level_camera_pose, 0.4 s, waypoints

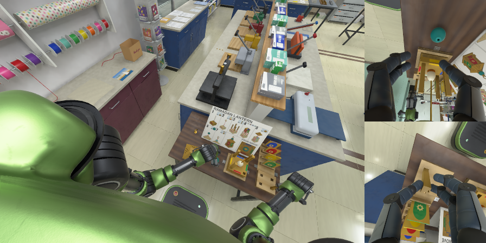R 606 856 82, 0 100 0, -100 0 -3, 14, tips 0 -13 146, 12 24 146, -12 13 148. L 235 843 255, 38 91 -15, 32 2 95, 55, tips 0 37 145, 12 -36 147, -12 -36 146. Base. Camera 984, 0 83 55, 100 0 0
R651714270500600500400500497014t500500500i500500500m500500500 L559711314538591485532502595055t500500500i500500500m500500500 B500500500

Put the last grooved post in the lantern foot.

R648705272500600500400500497001t500506498m500490496
